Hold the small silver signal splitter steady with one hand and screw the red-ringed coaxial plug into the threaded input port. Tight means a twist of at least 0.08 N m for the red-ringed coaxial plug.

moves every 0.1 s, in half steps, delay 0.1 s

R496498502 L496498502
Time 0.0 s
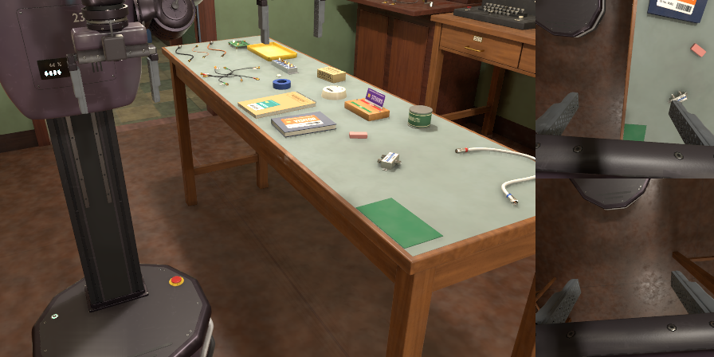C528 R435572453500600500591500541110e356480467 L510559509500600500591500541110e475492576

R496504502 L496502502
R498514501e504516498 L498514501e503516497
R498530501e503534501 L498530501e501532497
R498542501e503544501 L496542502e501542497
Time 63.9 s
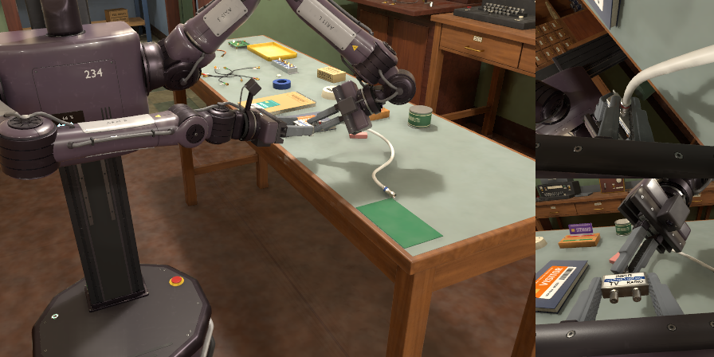C528 R517609517585523547548500412054e395585443 L521611521414547518531577444010e499529530

L498500501488500492500
L497500499470500483490
L497500499450500472500
L499500498434500464500
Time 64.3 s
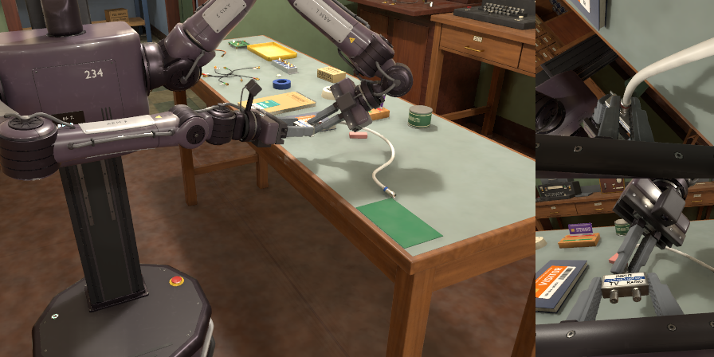C528 R518609517585523547548500412054e395586443 L522612521417554512535569437010e498526534

L501500497423500460500
L500500496421500456500
L500500496422500458500
L499498494422500458500
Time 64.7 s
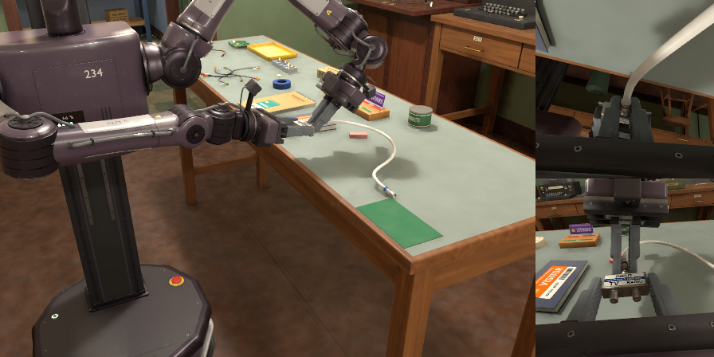C528 R518609517585523547549500413054e395586443 L522612520440574471549504413010e486519558

L502498495422500458500e463528600
L502496495422500458500
L500496496422500458500
L500496496421500456500
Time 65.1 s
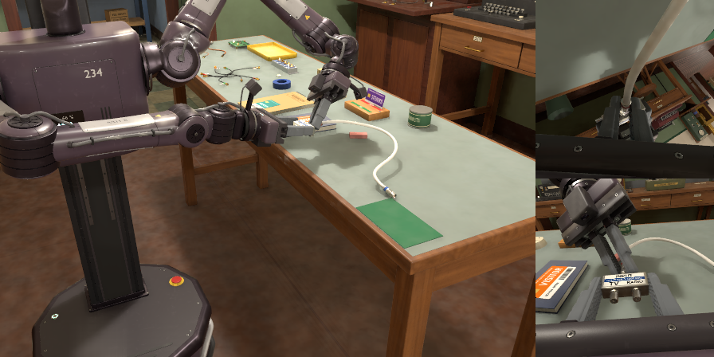C528 R518609517585523547548500412054e395585443 L523612519463560429539441430010e477524580

L499494498430500461500
L499494498445500470500
L499496498465500481500
L497498499485500491500
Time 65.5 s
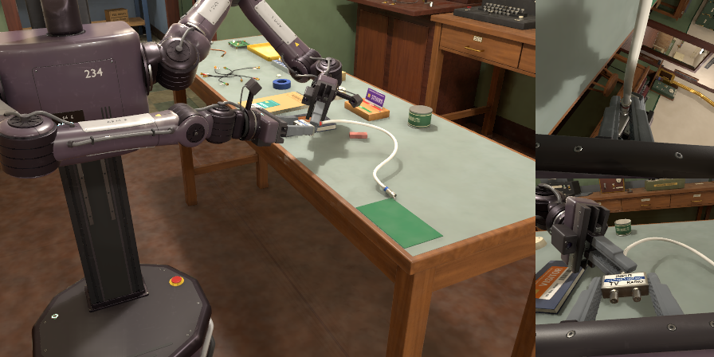C528 R518609517585523547548500412054e395585443 L523611518475528407519407467010e475540597

L497500499
hold
hold
L498498501503500501514
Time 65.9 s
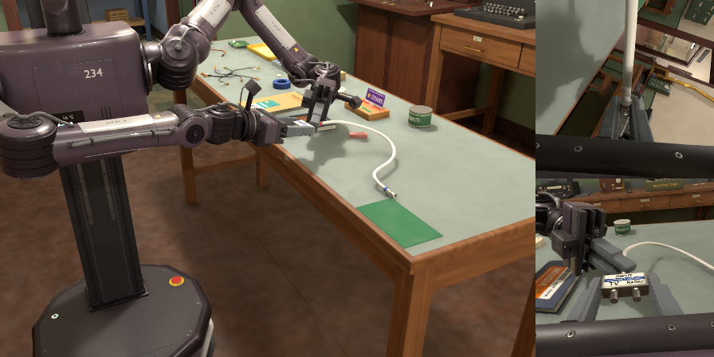C528 R518609517585523547548500412054e395585443 L523611518475525406516406471010e475543598

L498498501503500501513
hold
hold
hold
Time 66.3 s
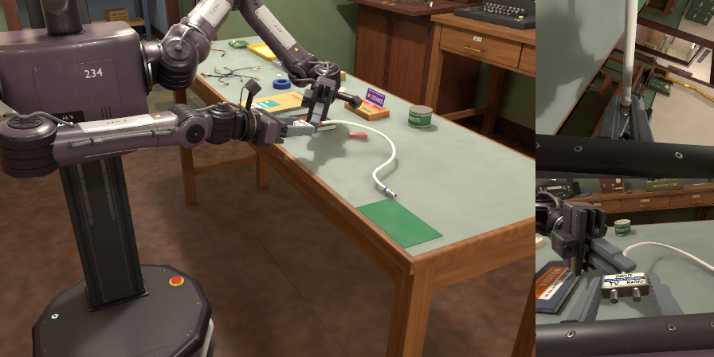C528 R518609517585523547548500412054e395585443 L523611518475525406516406470013e475543598

hold
L497500503505500502500
L497500503524500514500
L497502503547500527500
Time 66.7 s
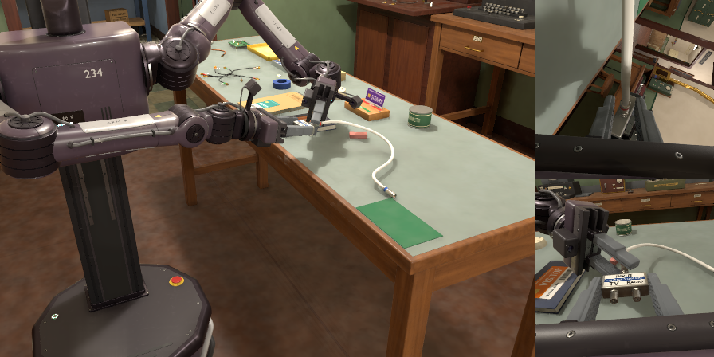C528 R518609518585523547548500412054e395585443 L523611518475528407519408467023e475542598

L495504502572500538500
L494504505588500546500
L494502507594500548500
L494500507593500551500
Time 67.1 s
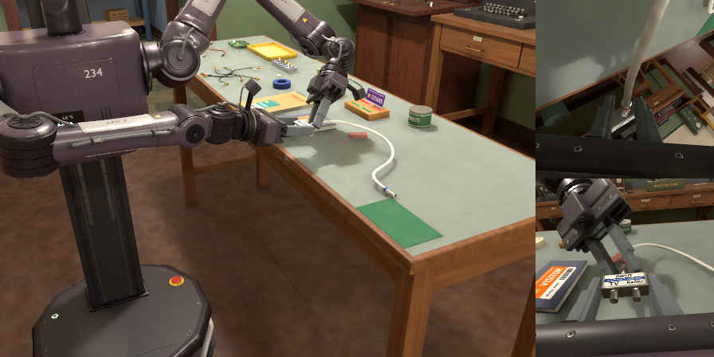C528 R518609517585523547548500412054e395586443 L523612519460564434542449425023e476526583

L494500507593500551500
L494498507593502551500
L494498507593502551500
L494496507589500548500
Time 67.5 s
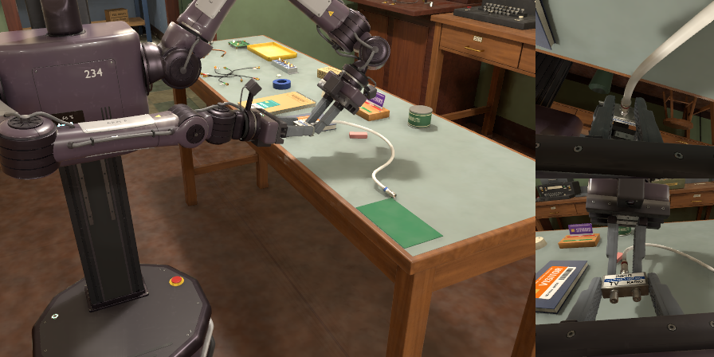C528 R518609517585523547548500412054e395585443 L522612520431571485547527416023e488519556

L494496505575500541500e555550388
L494496505555502530484e539548421
L496496506531502515500
L495498502511500504500
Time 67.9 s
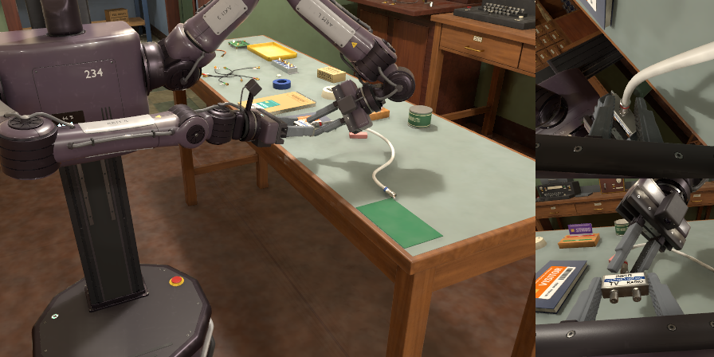C528 R518609517585523547548500412054e395585443 L522612521414549517531576443023e499527532

hold
L496498502
hold
L498500501495500498500
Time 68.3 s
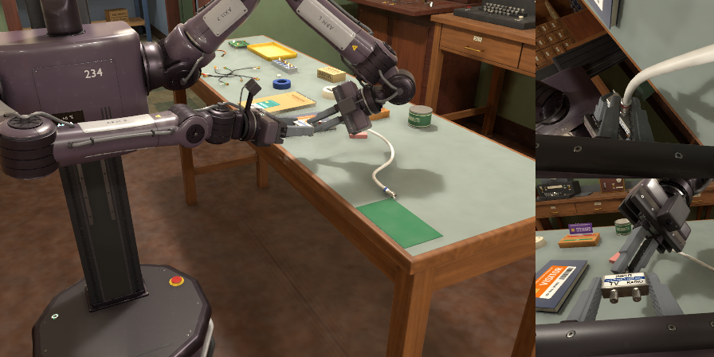C528 R517609517585523547548500412054e395585443 L521611521414548518531577444010e499528530

L498500501480500489500
L498500501460500479490
L497500499440500468500
L499502498427500460500
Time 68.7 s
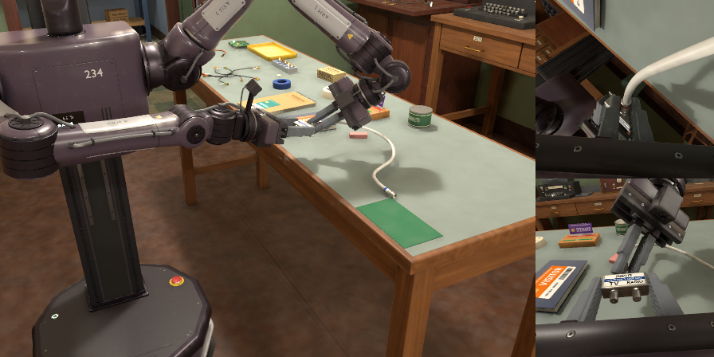C528 R518609517585523547548500413054e395585443 L522612521420560506539559430010e497525536

L500500496422500458500
L502500495422500458500
L502500495422500458500
L502498495422500458500
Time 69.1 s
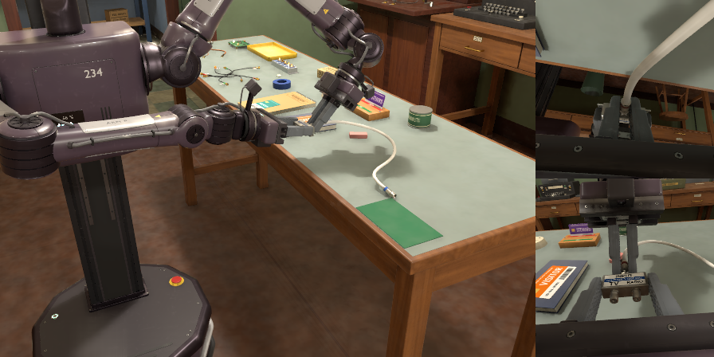C528 R518609517585523547548500413054e395585443 L522612520443574465549496413010e485519561

L500496496421500456500e465534594
L500496496421500456500
L500496496422500458500
L501496497425500459500
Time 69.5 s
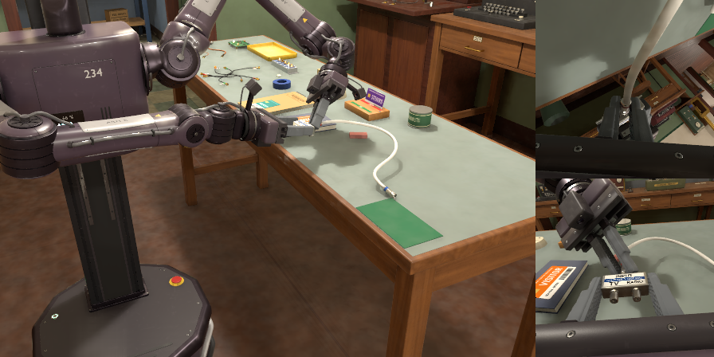C528 R518609517585523547548500412054e395585443 L523612519465555424537434435010e476525583

L501496497438500464500
L499496498455500474500
L497498499476500486500
hold
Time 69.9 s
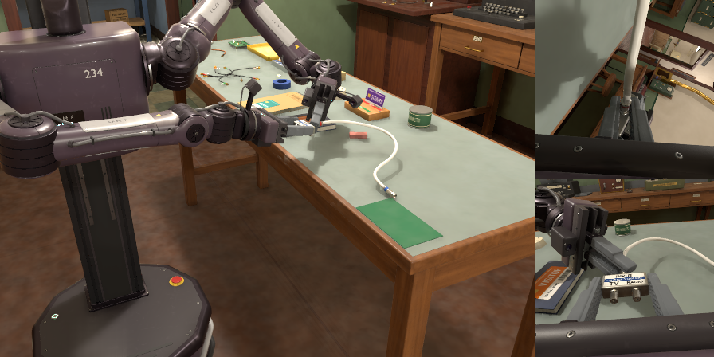C528 R518609517585523547548500412054e395585443 L523611518475526407518407469010e475541597

hold
hold
hold
L498498501500500500514
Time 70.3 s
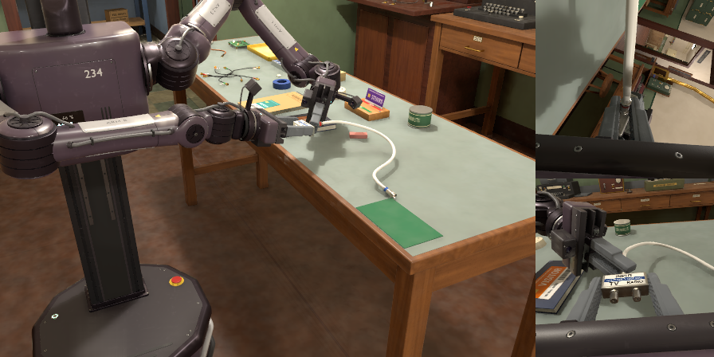C528 R518609517585523547548500412054e395585443 L523611518475525406517406470010e475543598

L498498501500500500513
hold
L498500501
hold
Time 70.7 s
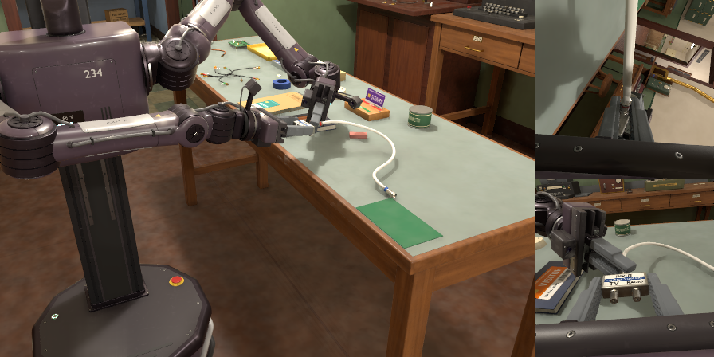C528 R518609517585523547548500412054e395585443 L523611518476525406516406471010e475543598

hold
L497500503513500505500
L497500503534500518500
L496502502558500531500
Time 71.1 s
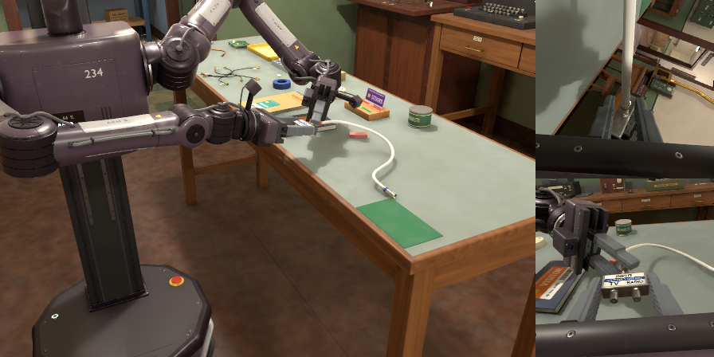C528 R518609518585523547548500412054e395586443 L523611518475531408520409464023e475541597

L495504504578500542500
L494504507590500550500
L494502507595500550500
L494500507595502550500
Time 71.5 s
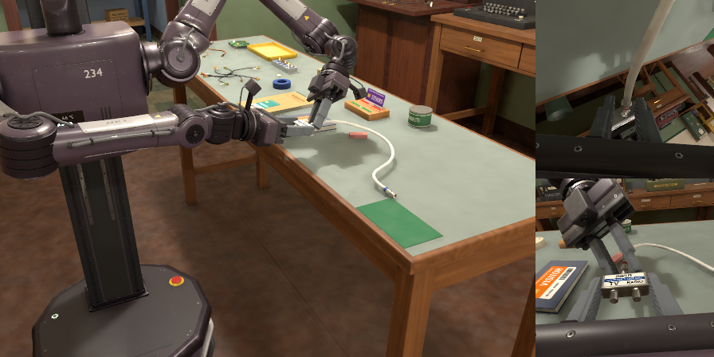C528 R518609517585523547548500412054e395586443 L523612519458566439544456422023e477524581

L494500507593500551500
L494498507593500551500
L492496508590502550500
L494496505583500544500e564544377
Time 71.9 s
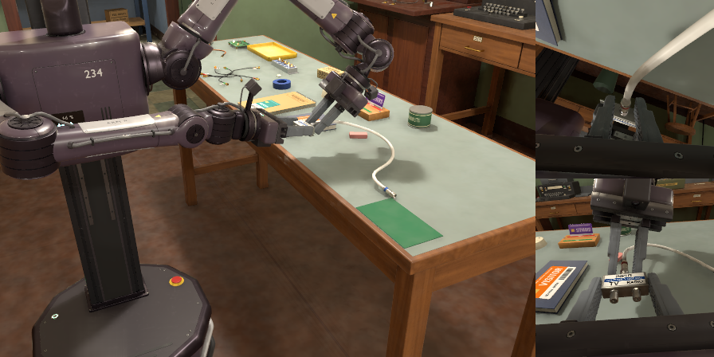C528 R518609517585523547548500412054e395586443 L522612520432572484547525416023e489519553

L494496505568500535500e551552409
L494496507546502525484
L495496504524500514500
hold
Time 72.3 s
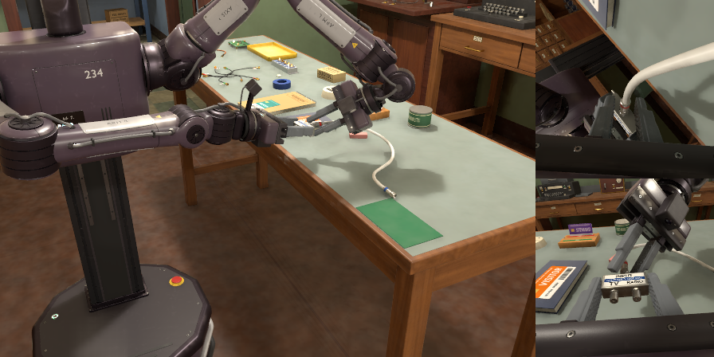C528 R518609517585523547548500412054e395586443 L522612521414548517531576443023e499528532

L496498502
hold
hold
hold
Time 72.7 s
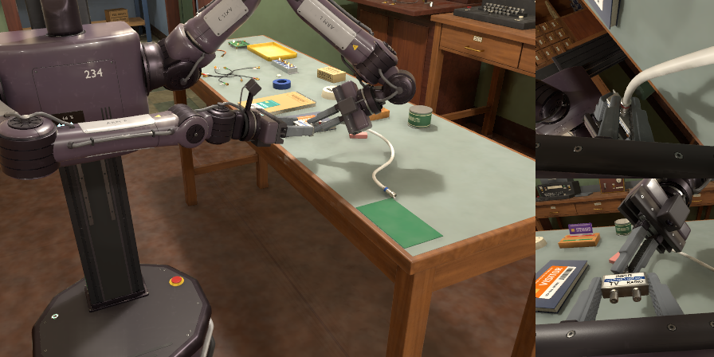C528 R518609517585523547548500412054e395585443 L521611521414547517531577444010e500529531

hold
L496500502491500495500
L498500501474500485490
L497500499454500475500
L499500498436500465500
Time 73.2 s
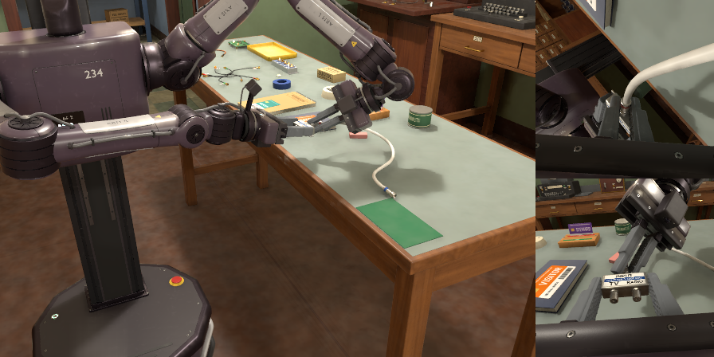C528 R518609517585523547548500412054e395585443 L522612521416553513534570438010e498527535

L499502498425500459500
L500500496421500456500
L502500495421500456500
L502500495422500458500
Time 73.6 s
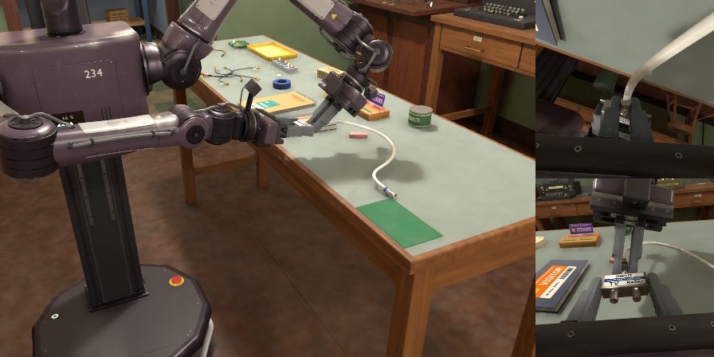C528 R518609517585523547549500413054e395586443 L522612520436573478548516414010e487519556

L502498495424500457500e465520592
L500496496424500457500
L500496496422500458500
L500496496421500456500
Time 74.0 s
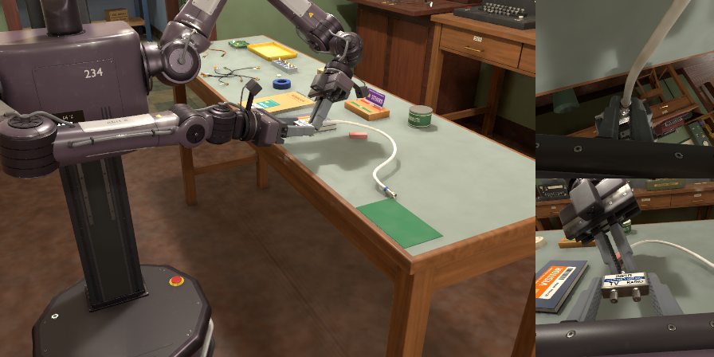C528 R518609517585523547548500413054e395585443 L523612519459565436542451424010e478522578

L501496497427500460500
L499496498441500467500
L499496498462500478500
L497498499482500488500
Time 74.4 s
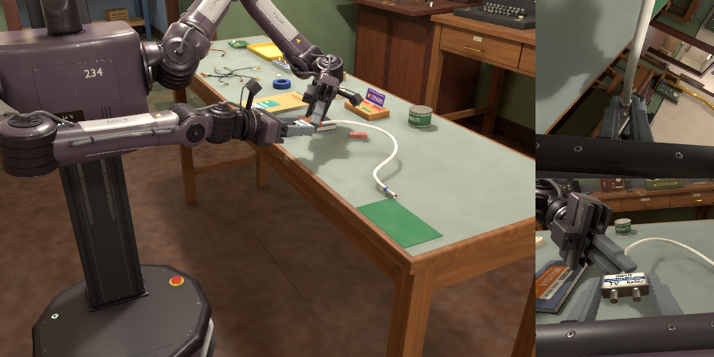C528 R518609517585523547548500412054e395585443 L523611518473535410524412458010e476538595

hold
hold
hold
L498500501503500501514
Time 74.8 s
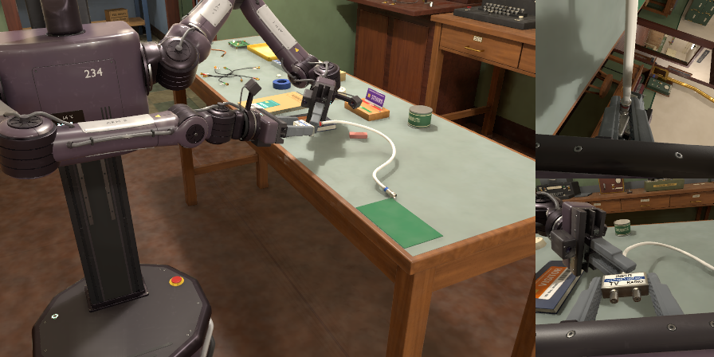C528 R518609517586523547548500412054e395585443 L523611518476525406516406471010e476542597

L498500501503500501513
hold
hold
hold
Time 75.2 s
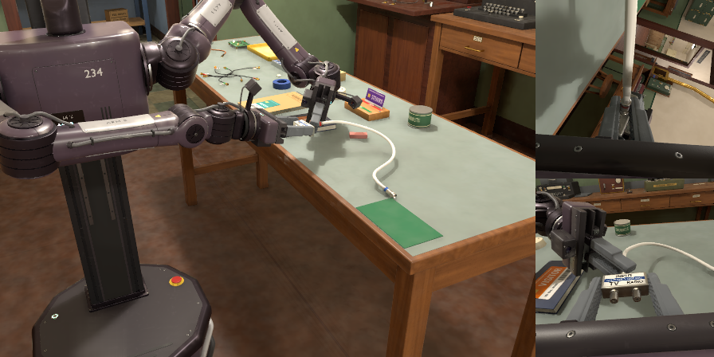C528 R518609517586523547548500412054e395585443 L523611518476525406516406470010e476542597

hold
hold
L497500503520500511500
L497500503544500524500
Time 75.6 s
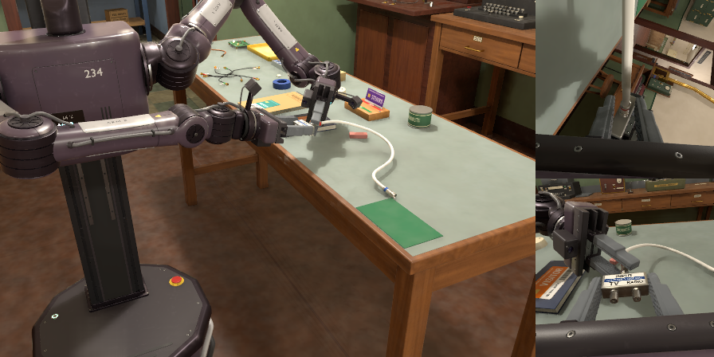C528 R518609518585523547548500412054e395585443 L523611518476526406517406470023e476542597

L495502502566502536500
L495504504584502546500
L496504506592500549500e529428388
L494502507595500550500
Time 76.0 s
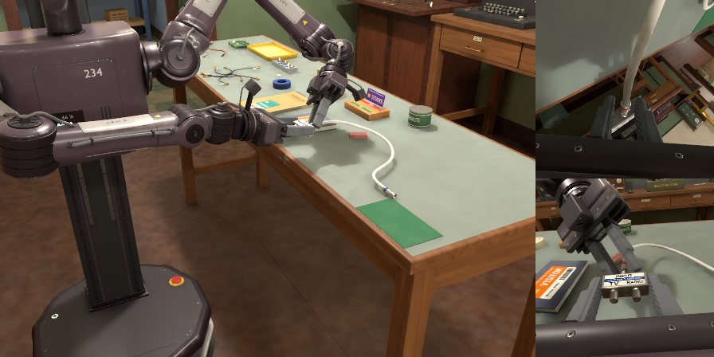C528 R518609517585523547548500412054e395585443 L523612519464557427538437432023e477526583

L492500508595500550500
L494498507595500550500
L494498507593500551500
L494496507592500549500
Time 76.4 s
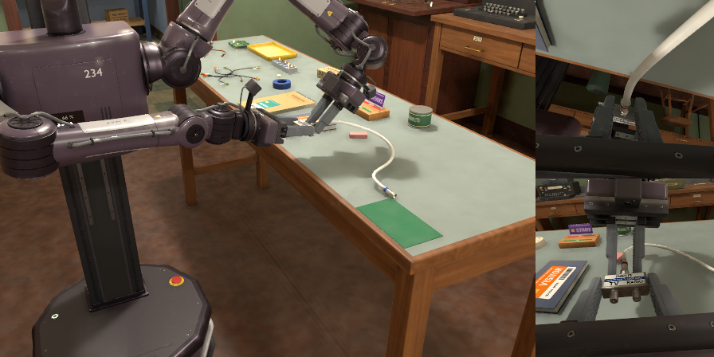C528 R518609517585523547548500412054e395585443 L522612520433572483547524415023e487519557

L494496507578500542500
L494496505560500532484
L494496505535502519500
hold
